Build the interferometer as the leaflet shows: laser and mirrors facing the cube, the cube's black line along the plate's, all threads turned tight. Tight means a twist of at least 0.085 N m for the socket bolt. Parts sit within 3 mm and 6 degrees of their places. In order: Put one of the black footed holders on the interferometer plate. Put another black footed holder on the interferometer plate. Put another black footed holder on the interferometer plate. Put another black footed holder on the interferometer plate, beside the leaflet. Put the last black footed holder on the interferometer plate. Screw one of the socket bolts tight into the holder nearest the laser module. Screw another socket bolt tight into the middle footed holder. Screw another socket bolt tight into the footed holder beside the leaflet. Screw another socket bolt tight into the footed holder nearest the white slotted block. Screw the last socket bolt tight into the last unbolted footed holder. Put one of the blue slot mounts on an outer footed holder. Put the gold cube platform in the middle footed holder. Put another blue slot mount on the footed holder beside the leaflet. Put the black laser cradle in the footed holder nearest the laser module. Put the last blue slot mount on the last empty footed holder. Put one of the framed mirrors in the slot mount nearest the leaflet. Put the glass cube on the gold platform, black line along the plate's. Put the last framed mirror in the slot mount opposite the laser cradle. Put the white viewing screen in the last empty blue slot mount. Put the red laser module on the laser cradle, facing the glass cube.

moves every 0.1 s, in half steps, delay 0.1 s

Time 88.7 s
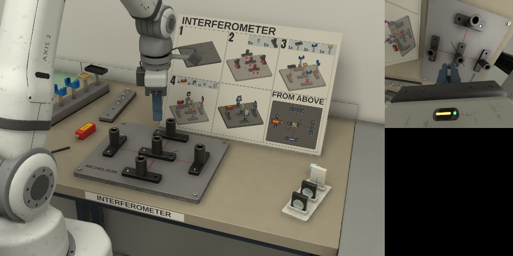C530 R484644507499600500509500400008e451524446

R527536459500456497500
R512540481499478499500
R503542494500492500500
R500538500
R500532500
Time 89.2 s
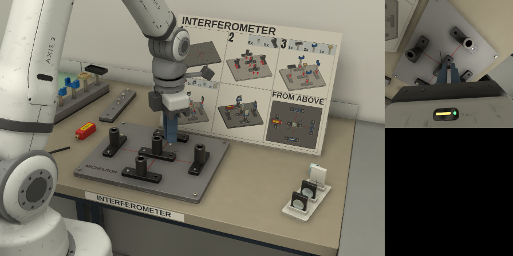C530 R490653498500600500542500409008e456525447

R500518500
hold
hold
hold
R500502500
R500504500
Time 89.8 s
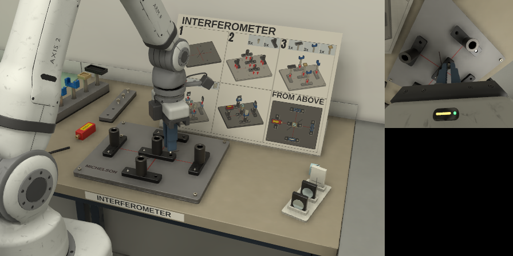C530 R490657498500600500542500409008e458527449

R500506500
R500508500
R500510500
R500512500
R500516500
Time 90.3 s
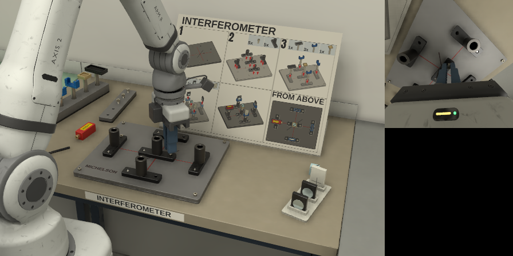C530 R490659498500600500542500409008e459528450

R500518500
R500512500
hold
hold
R500502500500546500500
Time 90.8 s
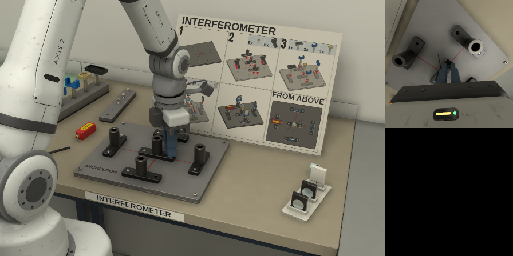C530 R490662498500600500542500409008e460529452

R500502500500594500500
R500502500500620500500
R500502500500622500500
R500502500500624500500
R500502500500624500500
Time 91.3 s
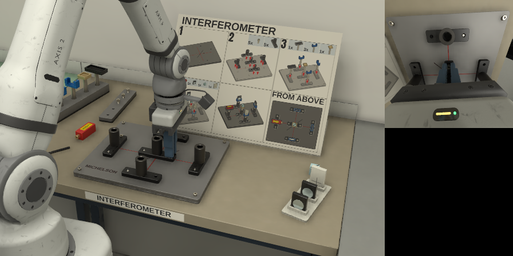C530 R490662498500600500462500407008e460529452

R500502500500624500500
R500502500500624500500
R500502500501624499500
R500502500501624499500
R499502499501622501500
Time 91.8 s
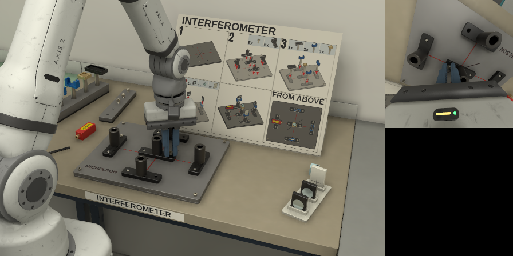C530 R490662498500600500401500489008e460529452

R499502499501622501500
R499502499500624500500
R499502499500624500500
R499502499501624501500
R499502499501624501500
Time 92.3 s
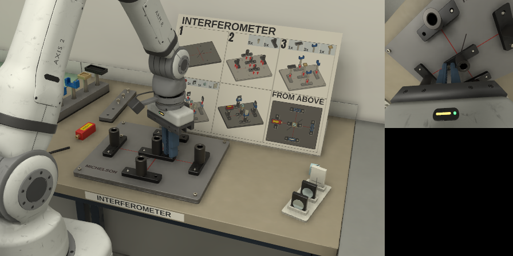C530 R490662498500600500441500581008e460529452

R499502499501624501500
R499502499500622503500
R499502499500622503500
R499502499500624500500
R499502499500624500500
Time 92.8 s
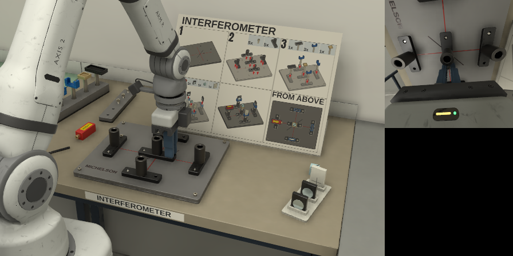C530 R490662498500600500542500591008e460529452

R500502500500616500500
R500502500500576500500
R500502500500532500500
hold
hold
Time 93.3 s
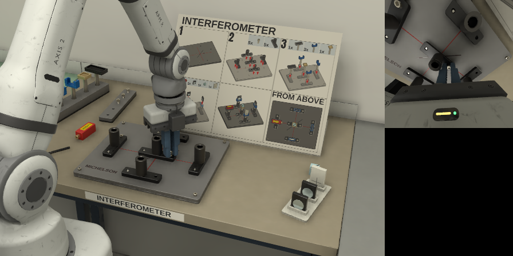C530 R490662498500600500589500546008e460529452

R500502500500500500510
R500502500500500500505
hold
hold
R500492500500474500500
R500482500500428500500
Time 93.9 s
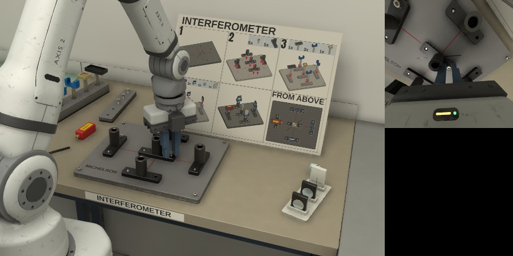C530 R490662498500600500589500546013e460529452

R500478500500390500500
R500486500500376500500
R500496500500374500500
R500500500500374500500
R499500499500374500500
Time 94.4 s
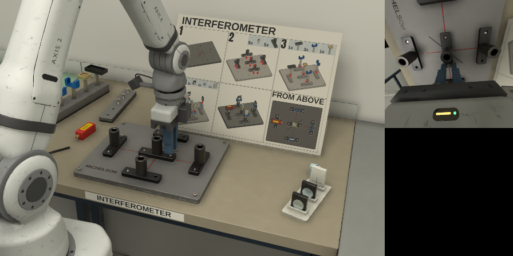C530 R490659498500600500523500597013e459527450

R500498500499374499500
R500500500499374499500
R500500500500374500500
R501500499500374500500
R501498499500376500500
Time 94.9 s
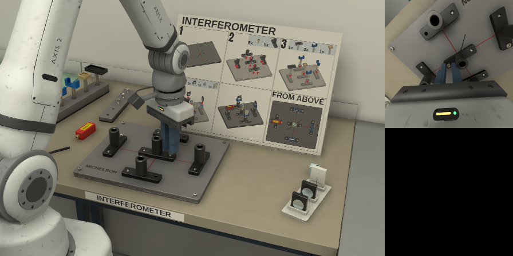C530 R490659498500600500424500565013e459527450

R500500500499374499500
R500500500499374499500
R500500500500374500500
R500500500500374500500
R500506500500374500500
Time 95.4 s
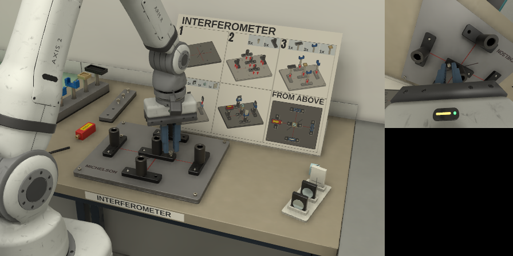C530 R490659498500600500407500463013e459527450

R499518501499374499500
R500520500500398500500
R500512500500438500500
R500502500500472500487
hold
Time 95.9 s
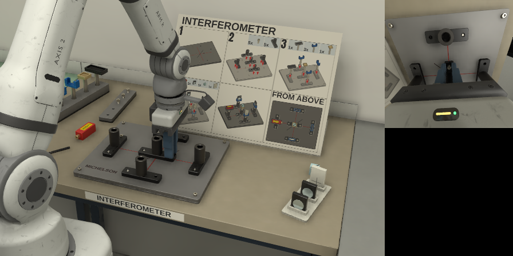C530 R490662498500600500472500404013e460529452

hold
R500500500
R500500500500528500500
R500500500500574500500
R500500500500612500500
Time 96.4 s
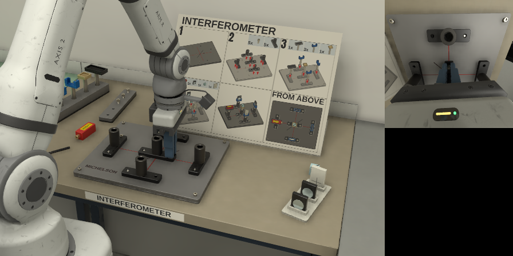C530 R490662498500600500471500404008e460529452

R500500500500626500500
R500500500500628500500
R500500500500628500500
R500500500500628500500
R500500500500628500500
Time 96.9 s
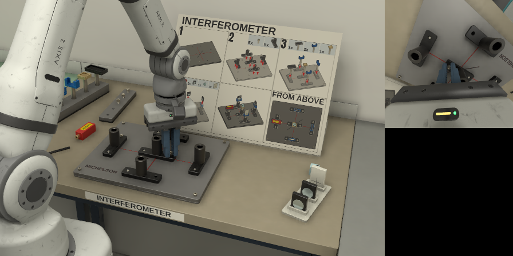C530 R490662498500600500403500477008e460529452

R499500499501628499500
R499500499501628499500
R499500499500628500500
R499500499501628501500
R499500499501628501500
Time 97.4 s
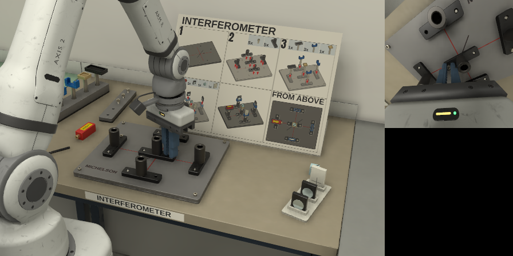C530 R490662498500600500436500577008e460529452

R499500499501628501500
R499500499501628501500
R500500500501628501500
R500500500501628501500
R500500500501628501500
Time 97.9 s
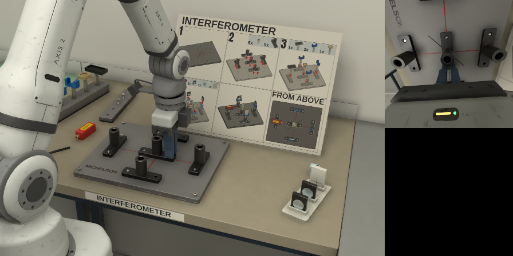C530 R490662498500600500541500591008e460529452

R500500500500602500500
R500500500500554500500
hold
hold
R500500500500500500510
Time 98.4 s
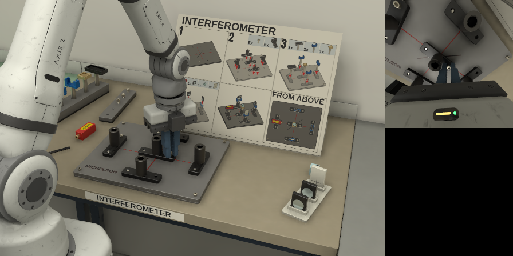C530 R490662498500600500589500545008e460529452

R500500500500500500505
hold
hold
R500496500500492500500
R500486500500450500500
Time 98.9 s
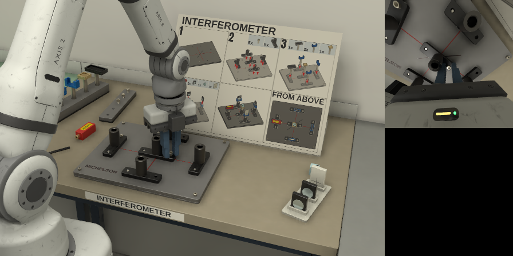C530 R490662498500600500589500545013e460529452

R500478500500404500500
R500482500500378500500
R500492500500374500500
R500498500500372500500
R500500500500372500500
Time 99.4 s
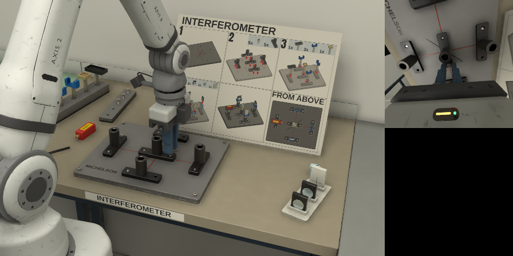C530 R490659498500600500534500594013e459527450

R499500499499372499500
R500500500499372499500
R500498500500372500500
R500498500500372500500
R500500500500372500500
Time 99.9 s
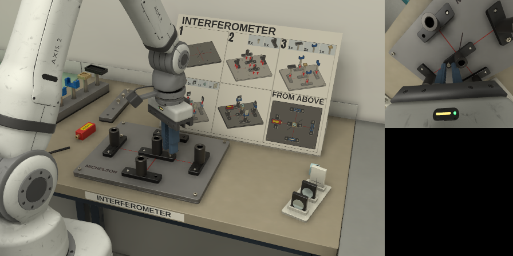C530 R490659498500600500430500572013e459527450

R500500500499370499500
R500500500499372499500
R500500500500372500500
R500500500500372500500
R500502500500372500500
